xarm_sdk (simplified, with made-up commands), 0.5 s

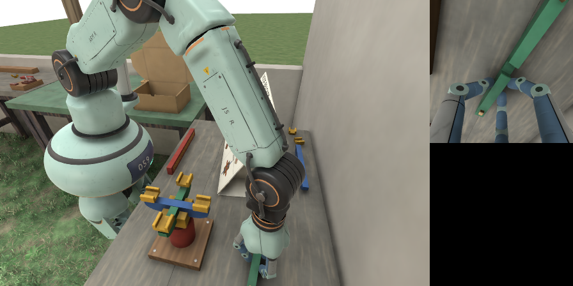R 501 -225 29, -1 -1 -100, 100 -7 -1, 23, tips 0 -23 147, 17 10 147, -14 9 147. Base. Camera 477 -486 527, -22 79 -57, 97 25 -3
arm.set_servo_cartesian([501.3, -225.3, 28.6, -179.6, 0.4, 85.8])
arm.set_gripper_position(138)
arm.move_thumb(0.0, -22.7, 147.2)
arm.move_index(16.7, 10.0, 146.7)
arm.move_middle(-13.8, 8.9, 146.9)
base.move(0.0, 0.0, 0.0)

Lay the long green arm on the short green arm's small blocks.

arm.set_servo_cartesian([501.4, -225.3, 47.5, -179.6, 0.4, 85.8])
arm.set_gripper_position(0)
arm.move_thumb(0.0, 1.2, 134.7)
arm.move_index(-10.0, -6.2, 130.1)
arm.move_middle(11.1, -6.5, 129.3)
base.move(0.0, -0.1, 0.0)
